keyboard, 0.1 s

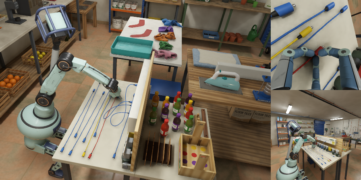R -61 1158 1447, 13 83 54, 94 -28 20, 11, tips 0 -13 132, 14 8 132, -10 6 133. Base. Camera 1165, 5 60 80, 100 -8 0

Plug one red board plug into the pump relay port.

> r1 x11
